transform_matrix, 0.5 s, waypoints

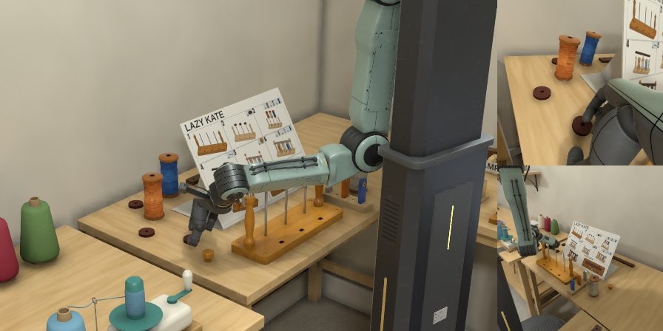R 340 351 33, 21 29 -94, 82 -57 1, 28, tips 22 23 129, 22 90 130, 8 52 90, -13 48 79. Base. Camera -1205 1341 1013, 73 -56 -39, -60 -80 1
matrix: 0.529 0.823 0.206 0.340 0.771 -0.568 0.288 0.351 0.354 0.007 -0.935 0.033; gripper: 0.028; thumb: 0.022 0.023 0.129; index: 0.022 0.090 0.130; middle: 0.008 0.052 0.090; ring: -0.013 0.048 0.079
base: 0.000 0.000 0.000

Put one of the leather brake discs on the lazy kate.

matrix: 0.673 0.687 0.274 0.374 0.638 -0.727 0.255 0.329 0.375 0.003 -0.927 0.019; gripper: 0.029; index: 0.022 0.089 0.130; middle: 0.008 0.052 0.089
